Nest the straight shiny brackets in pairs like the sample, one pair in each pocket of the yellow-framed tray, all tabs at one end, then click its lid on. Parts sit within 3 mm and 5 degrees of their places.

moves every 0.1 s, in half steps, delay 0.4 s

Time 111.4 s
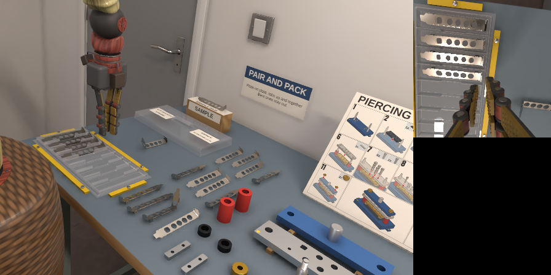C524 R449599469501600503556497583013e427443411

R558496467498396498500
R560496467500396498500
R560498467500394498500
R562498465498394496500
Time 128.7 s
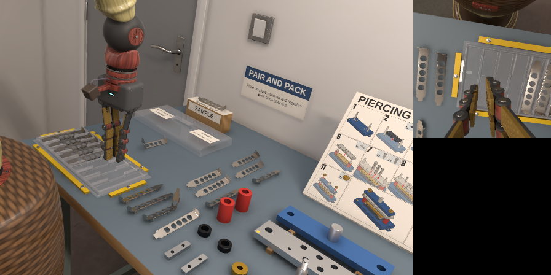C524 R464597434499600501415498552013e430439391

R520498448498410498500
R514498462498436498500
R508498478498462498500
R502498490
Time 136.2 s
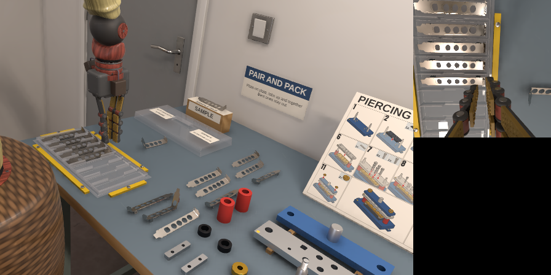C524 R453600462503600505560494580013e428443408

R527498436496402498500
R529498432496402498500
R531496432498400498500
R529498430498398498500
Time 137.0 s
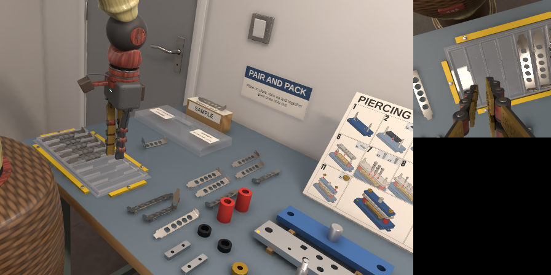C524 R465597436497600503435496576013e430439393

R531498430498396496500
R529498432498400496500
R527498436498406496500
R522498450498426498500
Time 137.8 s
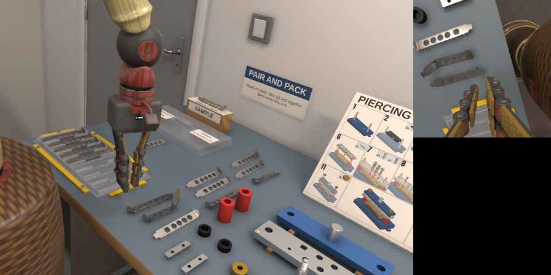C524 R477597407499600501419500442013e432438382

hold
hold
R500516498
R500534496
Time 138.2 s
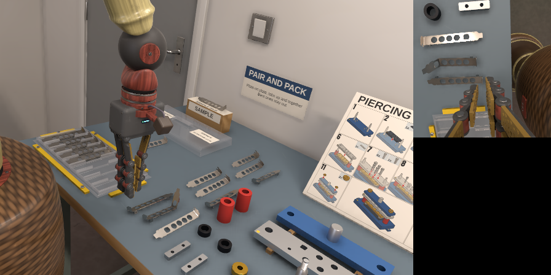C524 R479597404500600500430500429013e432438380

R500542496
R500540498
R498530498
R498516498
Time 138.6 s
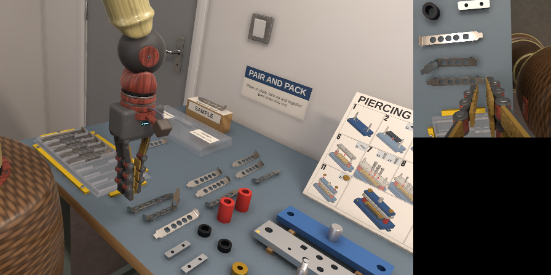C524 R479600404500600500430500429013e434439381

R498504498
R498500498
hold
R500498500502500500487
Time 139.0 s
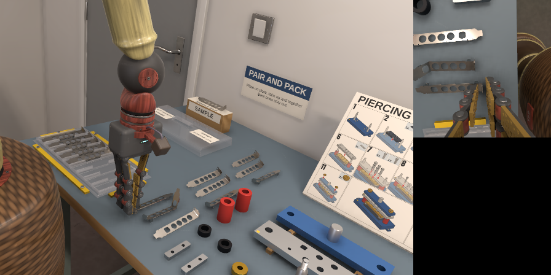C524 R479608404500600500429499429013e441443385

hold
hold
hold
hold
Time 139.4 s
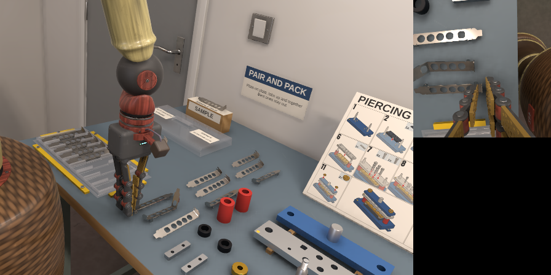C524 R479609404500600500430500429013e442444385

hold
hold
hold
hold
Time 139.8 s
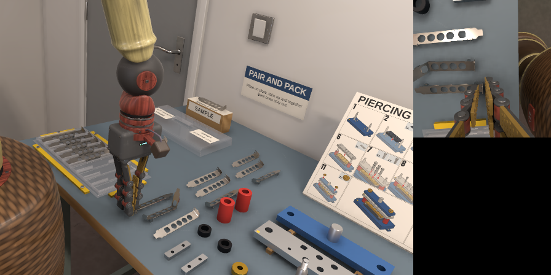C524 R479609404500600501429500429007e442444385

hold
hold
hold
R500482498
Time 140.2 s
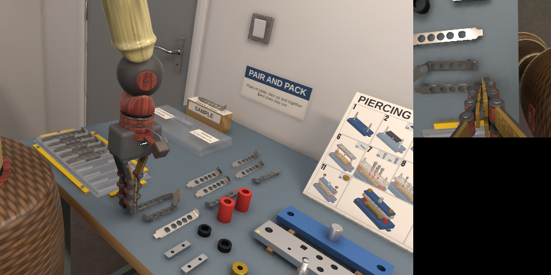C524 R479609404500600500429500429000e442444385

R498466498
R496444504500510500500
R492434512498524500500
R488446530498552500500
R482468548500580500500
R479488558502594502500
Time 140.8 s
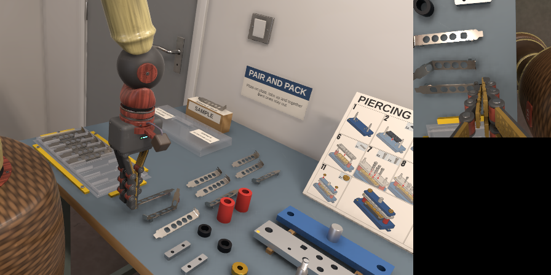C524 R479604404500600501429500430000e439442384

R479496560502598502500
R479498560502600500500
R477498558502600500500
R475498558504600500500
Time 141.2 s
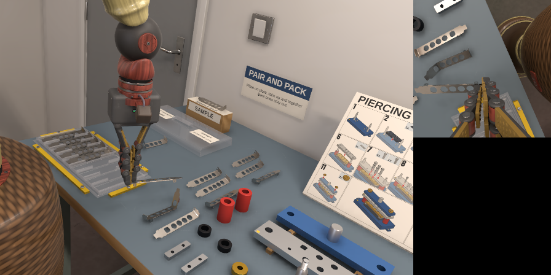C524 R476595412501600499405501468000e430437382

R475498560504602500500
R477498560502604500500
R477498562502604502500
R477498562502604502500
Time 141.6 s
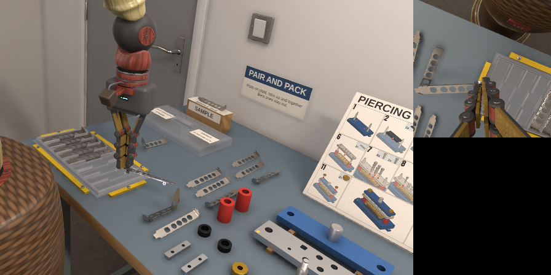C524 R471595425501600499408501540000e430438387

R477498560502604500500
R477498558502604500500
R475508560504604500500
R477520560504602500500
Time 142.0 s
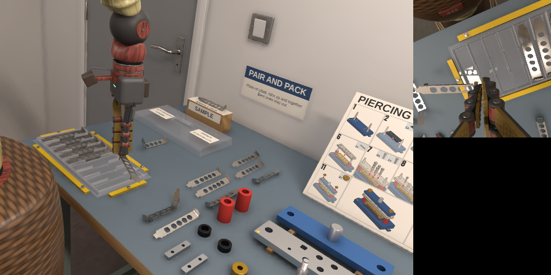C524 R466595439500600499462501592000e430439393

R480528546502582500500
R488530530502556502500
R494520514502530502500
R498504502502510500500
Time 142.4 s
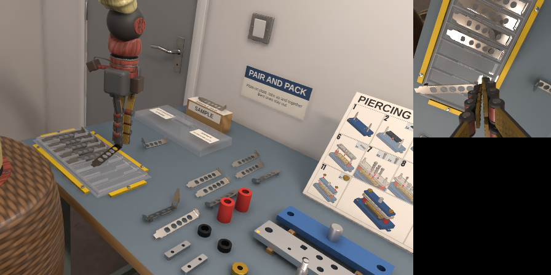C524 R462595451501600499528500596000e430441400

hold
hold
R500508498502500500500
R500518498504498498500
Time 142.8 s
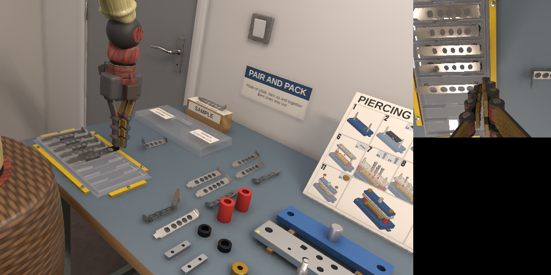C524 R459602459500600500568501574000e432445408

R500522496504498498500
R500520496
R500514496502500500500
R500506498502500500510
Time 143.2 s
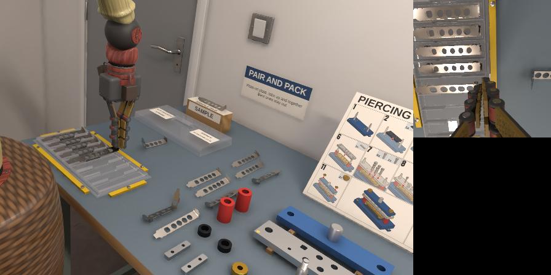C524 R459603458500600501568499574000e432445408

R500500498502500500507
hold
hold
hold
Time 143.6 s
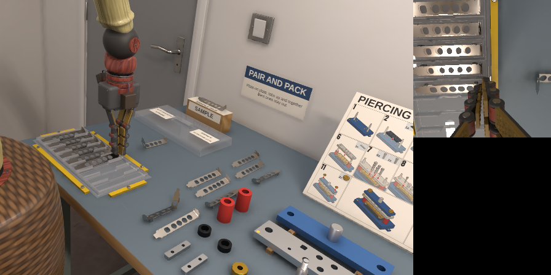C524 R459607458501600502567497574000e433447411

hold
hold
hold
R500482498
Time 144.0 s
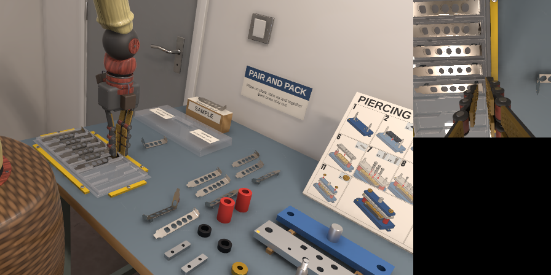C524 R459607458501600503567497574013e433447411

R504466498
R520452504
R542450512
R576464523498500500500
R604484533
R616496539
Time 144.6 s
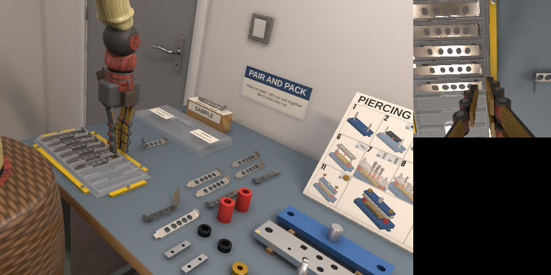C524 R459604459501600503567497574013e432446409

R620498539
R618496537500502498500
R618496537
R618496537498500498500
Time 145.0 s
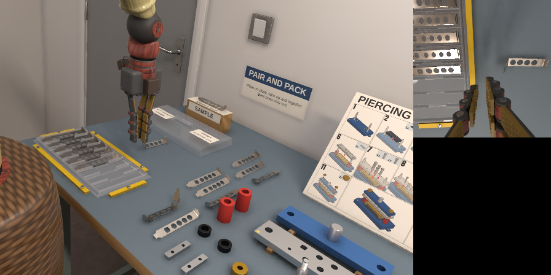C524 R474597463501600502567498574013e438445409

R620498539
R620498541
R620498539
R618496537
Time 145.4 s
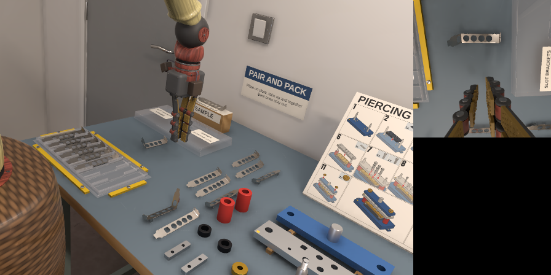C524 R497597471500600502568499574013e452452416

R618496537500502498500
R614496537
R606498535
R580498525
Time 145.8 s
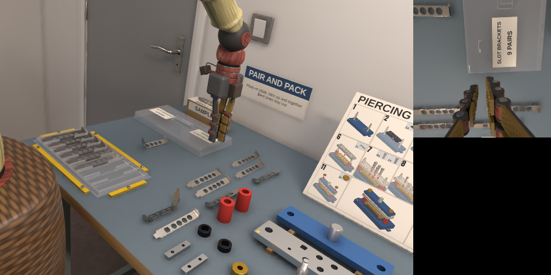C524 R527597481500600500567500574013e467463423

R548498516
R518496508
R502494502500500498500
hold
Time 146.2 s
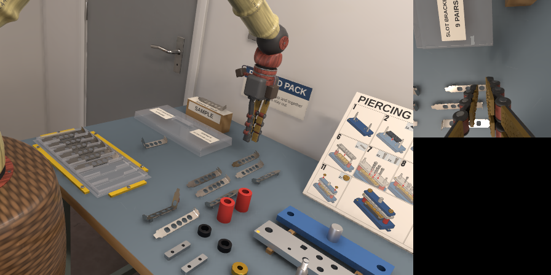C524 R552597489499600500568501573013e481478428

hold
hold
hold
hold
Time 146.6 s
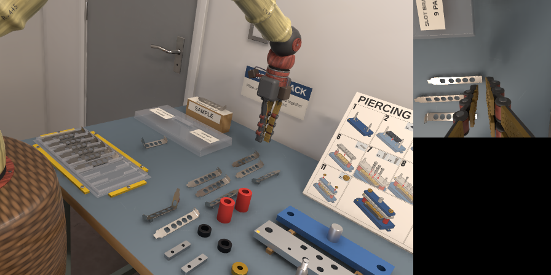C524 R559597491500600500568500573013e484483430

hold
hold
R496516500
R496534500
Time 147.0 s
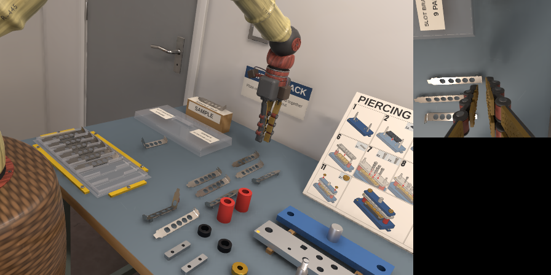C524 R559597491500600500568500573013e484483430

R496546498
R498540500
R498528498
R498516498
hold
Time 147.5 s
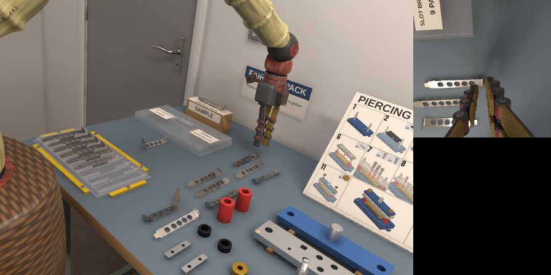C524 R558602491500600500568500573013e485485431

hold
R498496498500500500487
hold
hold
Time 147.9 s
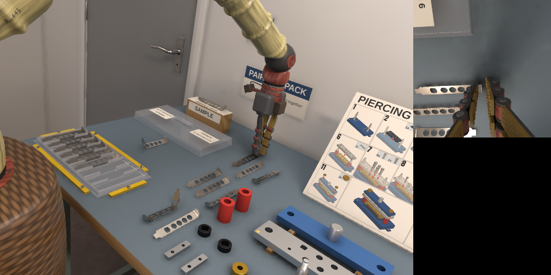C524 R558609491500600500568500573013e486489432

hold
hold
hold
hold
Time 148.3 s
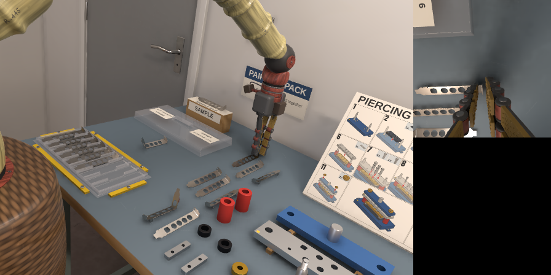C524 R558609491500600500568500573013e486489432

hold
hold
hold
hold
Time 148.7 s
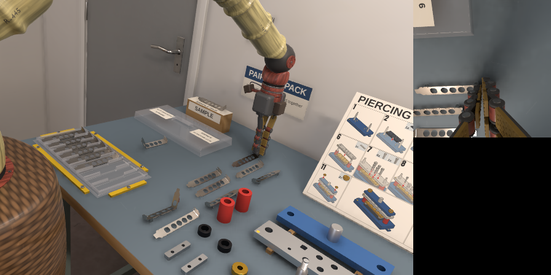C524 R558609491500600500568500573001e486489432

hold
hold
hold
R498494498
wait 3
R498482498
R498466496
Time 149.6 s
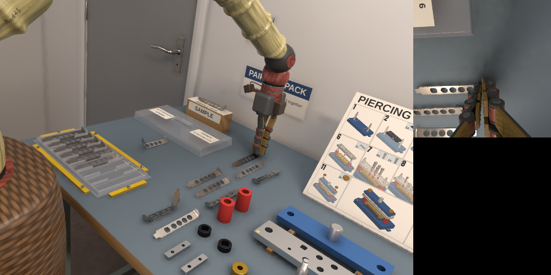C524 R558608491500600500568500573000e486489432

R490442494
R474434488
R448442480
R420466471
R400486465500498502500
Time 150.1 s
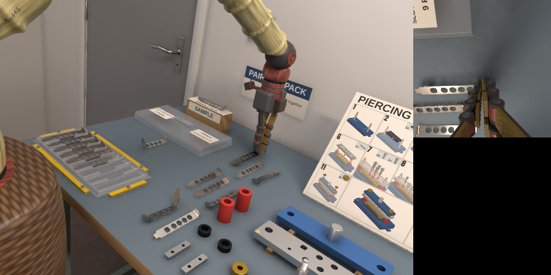C524 R558605491500600500568500573000e485487431

R394494461
R390498459
R390498459
R392498459
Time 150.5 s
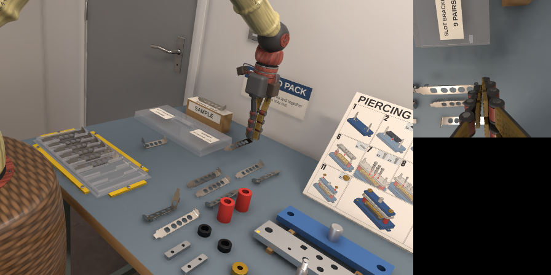C524 R550595488501600500568500573000e477473427

R392496459
R392496459
R392498459
R394498459
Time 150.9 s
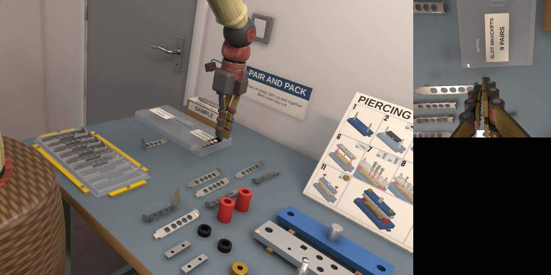C524 R524594479501600500567499574000e464460421

R394496459
R392498459
R394500461
R398510461
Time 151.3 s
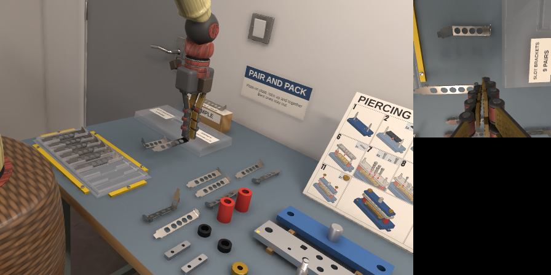C524 R503594472501600500567499574000e450451415

R404518463
R428526471
R456524482
R480514492
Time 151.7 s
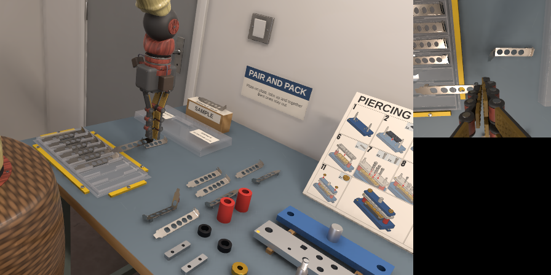C524 R477595463501600500567499574000e438445408

hold
hold
R500496496
hold
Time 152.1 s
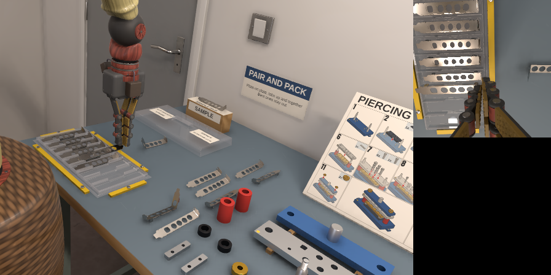C524 R461599457501600500567500574000e432444407

hold
hold
R502498498
hold
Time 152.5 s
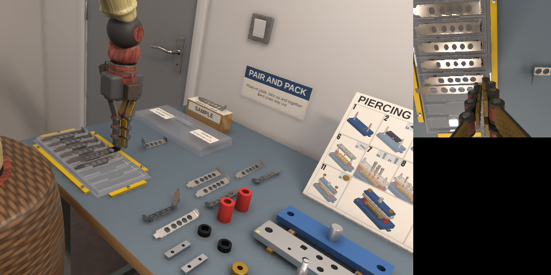C524 R460601457500600500567500574000e432444407

hold
hold
R494506500504498498500
R488516504506498496500
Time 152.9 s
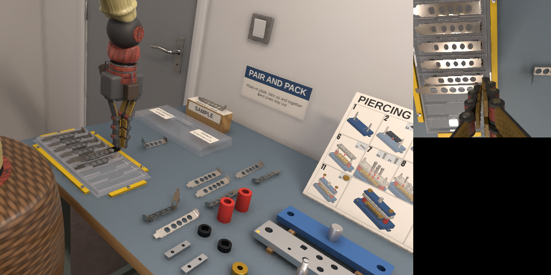C524 R460601457500600500567500574000e432444407

R488520504506498496500
R492516502
R496510500
R500506500502500500510
R500502498500500500507
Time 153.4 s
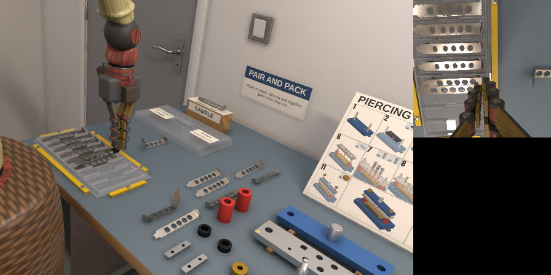C524 R459602457501600501567499574000e431445408

R500498496500500500500
hold
hold
hold
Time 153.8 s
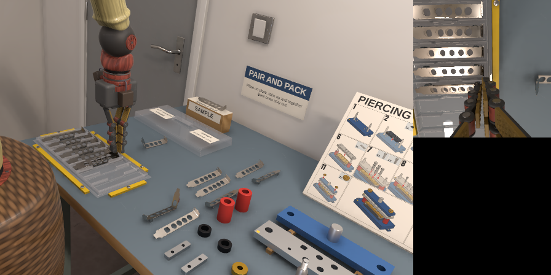C524 R458606458502600504566496575000e432446409

hold
hold
R500484498
R504468498
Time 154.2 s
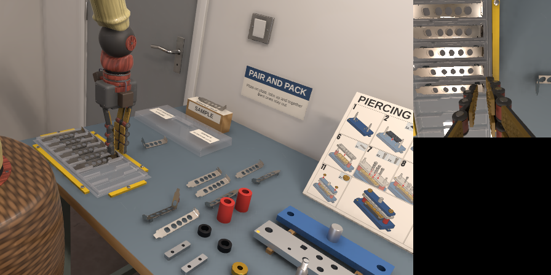C524 R458606458502600503566496575013e432446409

R520456498
R542454498
R574468497
R598486497498502500500
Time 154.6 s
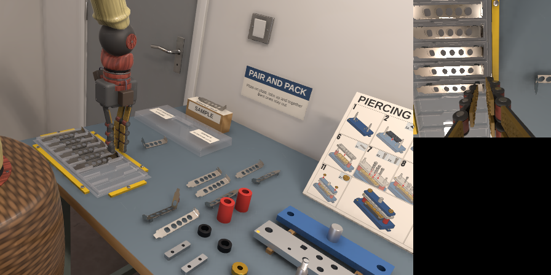C524 R458604458502600503566496575013e431446409

R612498497496502502500
R616498499
R616498497
R616496495498502498500
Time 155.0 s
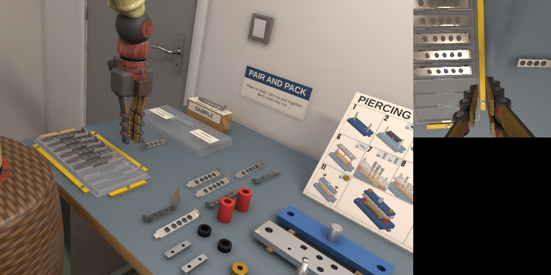C524 R470597458502600504566496575013e433443404

R616498495
R616498499498500498500
R612498497498500500500
R604496497
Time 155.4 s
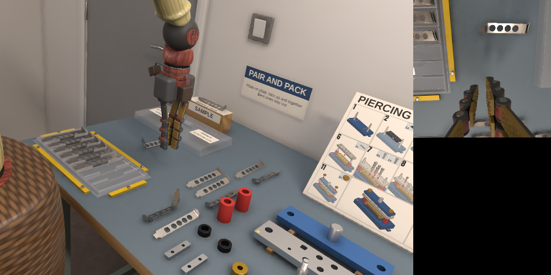C524 R495597458500600502567498574013e446447407

R578498497
R548498498
R520496498
R504496500
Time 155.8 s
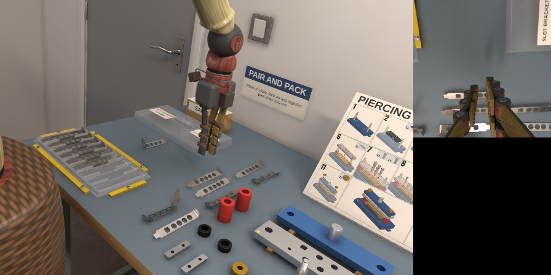C524 R517597457499600501568500574013e460453410

R498496500498500498500
R498498500
hold
hold
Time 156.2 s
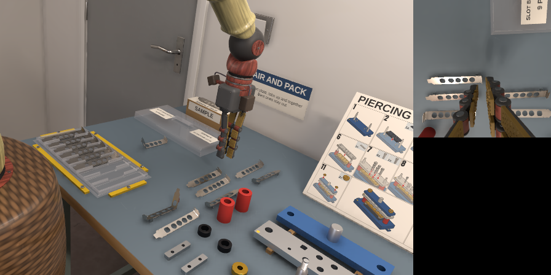C524 R529597457499600501568500574013e466457410

hold
hold
R496496498
hold
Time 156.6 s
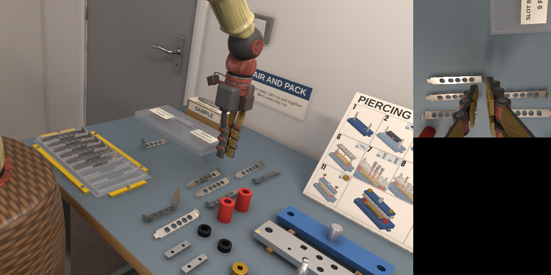C524 R529597457500600500568500574013e466457411

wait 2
R498516500
R496534500
R496544498
R498540498
